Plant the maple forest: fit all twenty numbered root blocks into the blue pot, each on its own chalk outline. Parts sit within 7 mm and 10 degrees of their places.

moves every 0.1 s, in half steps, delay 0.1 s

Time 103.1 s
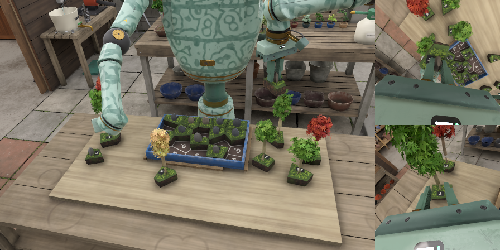C538 R405668471460556573589505545032e427599493 L552625455501600500411501455016e621568475

L393532485498446501500
R501498502502500499500 L395536486499446503500
L396540488497446503500
L397544490496446501500
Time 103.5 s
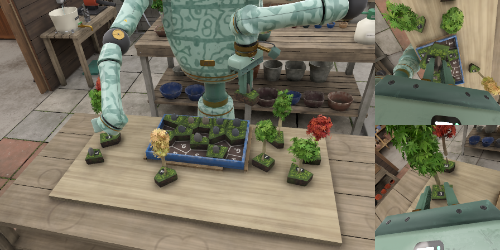C538 R405668471460556573589505545032e428599493 L530632451501600501435501424016e600573462

L397544492498448501500
L400548493498450501500
L402550492499456503500
L402552492499474503500
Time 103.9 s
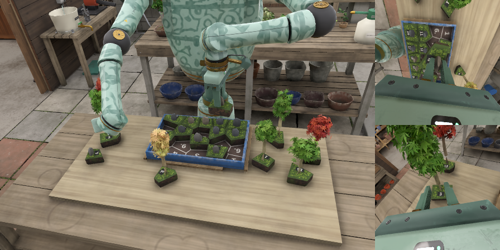C538 R405668471460556573589505545032e428600493 L509642449501600500468501405016e579582458

L402552494
L403552496
L403552496496500501500
L409548496
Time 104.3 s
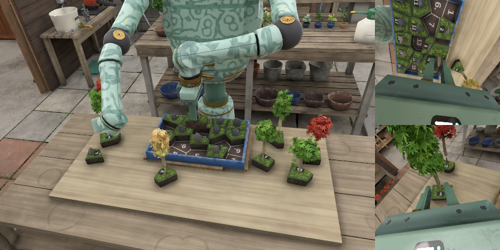C538 R405668471460556573589505545032e428600493 L488653448501600501479501402016e558590459

L422540496
L442530497
L461520497
L482510498
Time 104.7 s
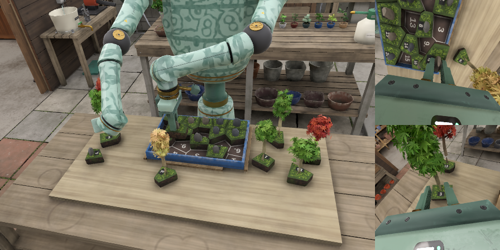C538 R405668471460556573589505545032e428600493 L472661447500600500480501402016e540594466

hold
hold
hold
hold
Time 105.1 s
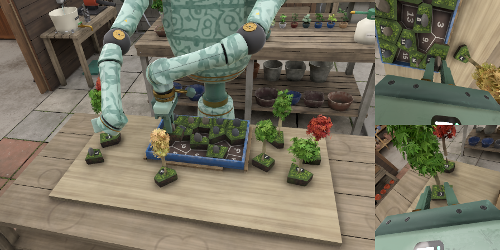C538 R405668471460556573589505545032e428600493 L469663447500600500479500402016e537595467

hold
R496506512 L500514500
R489514523 L497530499501500502500
R483520531 L496542499
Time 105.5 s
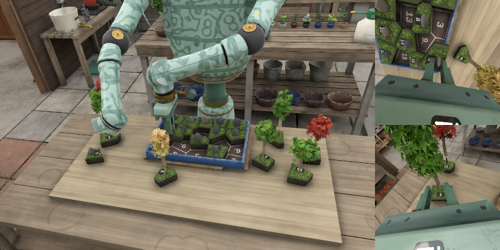C538 R404668472460555573589505545032e427599493 L469665447500600500479500402016e537595468

R483520531 L497542499501500502500
R487518528 L500542500
R489514523 L501542502
R493510515 L500538500
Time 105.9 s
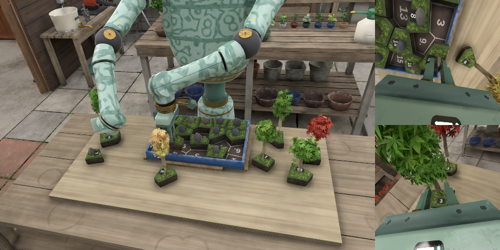C538 R401673478460555573589505545032e420599496 L469674447499600501479500402016e535600471

R493506511 L500534500
R498504505 L500528500
L503524501
L501516502
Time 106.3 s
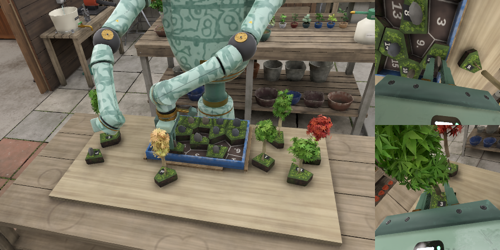C538 R400674480460556573589505545032e418600497 L469682447499600501480500402016e532604474

L500510500
hold
hold
hold
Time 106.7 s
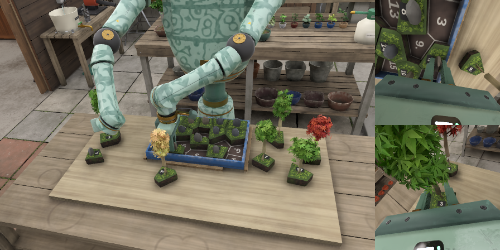C538 R400674480460556573589505545032e418600497 L469684447499600501480500402016e531605476

R501498502501500502477 L501500502500500500516
hold
hold
L500498500
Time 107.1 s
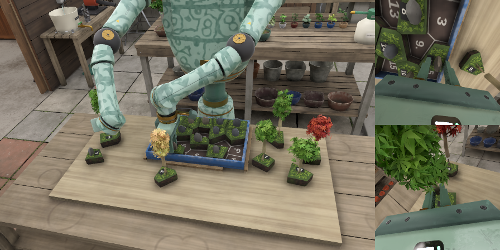C538 R400674480460555573589505545012e418600497 L469684447499600501480500402032e531605476

hold
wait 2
L503484501
R500496500 L503464501
R500484500500498500500 L510444499
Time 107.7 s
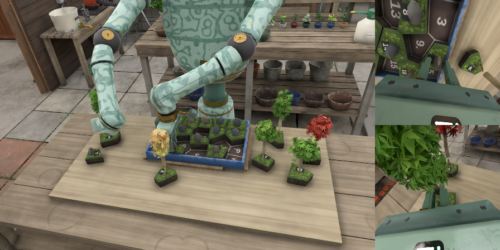C538 R400674480460555573589505545012e418600497 L469682447499600500479500402032e531605475

R500470500500492500500 L521432499
R501452496500478500500 L545426497
R504440488500460500500 L572426494502500499500
R516430473500444500500 L592434489
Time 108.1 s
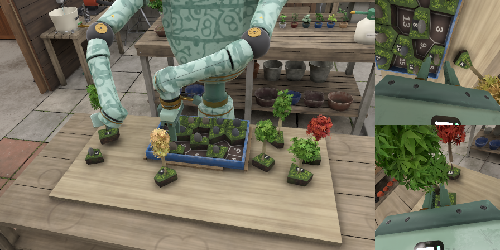C538 R400667479452555568583505555012e414594497 L475667446499600500479500402032e541599467

R532428459500434500500 L602444488
R550434449500428500500 L609454485
R562442442500424500500 L611458484
R572452441500424500500 L610462482
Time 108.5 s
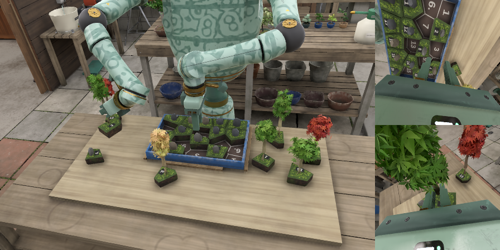C538 R407653470426556537548505588012e411582496 L496656443499600500479500402032e563592459

R579460441501424502500e523490486 L610462480504500499500
R586470442501424502500e518508491 L611462478
R590476443500424500500e518506491 L610462474
R594482448500424500500e518506491 L608462470
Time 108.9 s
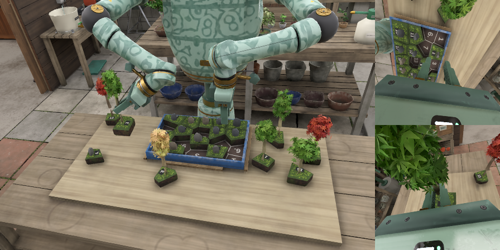C538 R424646457417555492494505600012e415579493 L518648439499600501479501402032e585586459

R598488453500424500500e511520496 L607464467
R604496457500424500500e505538502 L605464461
R608504464500424500500e504540505 L604464457501498497500
R611510472500422500500e501540508 L600464452
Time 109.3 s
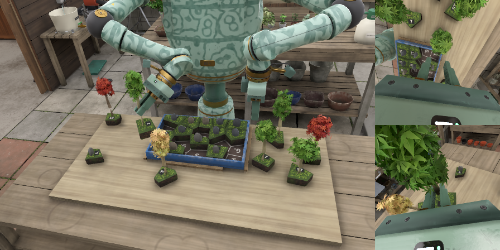C538 R445644447433555450443505582012e418583492 L541640431499600501479501402032e603580464

R613512477500422500500 L598466447
R612516482500422500500 L597468445
R612518486500424500500 L597470445
R605520491500428500500 L592474449
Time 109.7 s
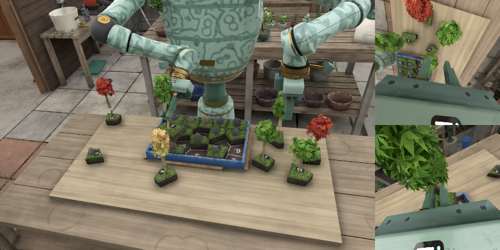C538 R468647442470555422408505540012e419587492 L561634420499600501480501402032e612574469

R594518495500436500500 L582478456
R570514499502454499500 L563484469
R547510500502470499500 L542490481
R523508500 L522496490
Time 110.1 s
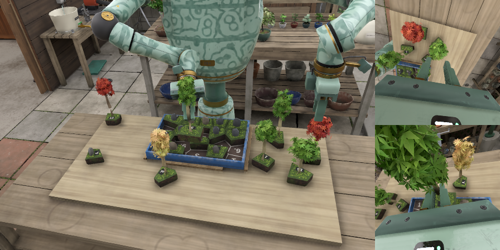C538 R486650441502555417400505501012e422584491 L577630412499600501480501402032e616572472

hold
R498500501500500500500
hold
R498502501
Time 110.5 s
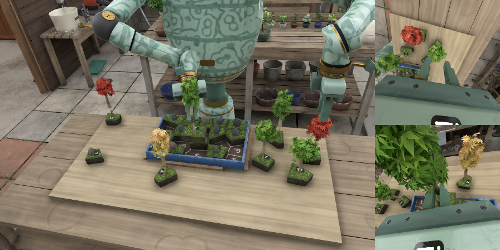C538 R488650441505555417400505498012e423584490 L579630411499600501480501402032e617571472

R499514498e506502498
R499528496
R499538496
R499542498
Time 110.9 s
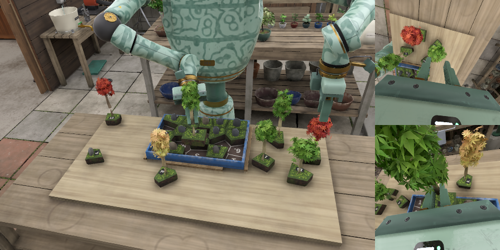C538 R488655440505555417400505498012e424585490 L579630412499600501480501402032e617571472

R500544500
R500544500 L501498502
R501540502
R499534503
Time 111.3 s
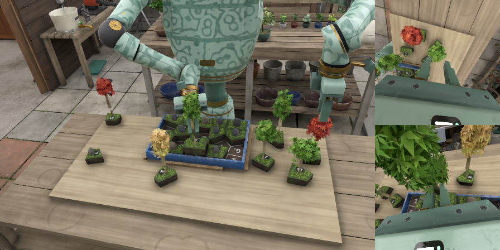C538 R488664440505555417400505498012e426591491 L579630412499600501480501402032e617571472

R499528503
R501524502
R501516502e497524510
R500510500500500500518e491524512
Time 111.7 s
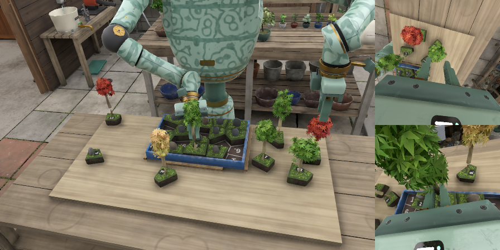C538 R488670440505555417400505498012e428596491 L579630412499600501480501402032e617571472

R498504501
hold
hold
hold
hold
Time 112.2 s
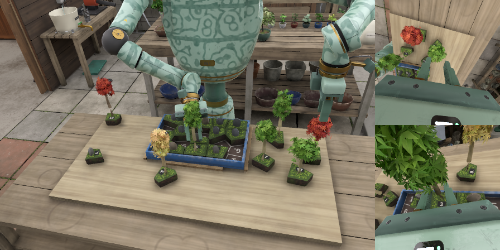C538 R488671440505555417400505498030e427599493 L579630412499600501480501402032e617571472

R498492513
R497482527
R492476539
R483474542500502500522
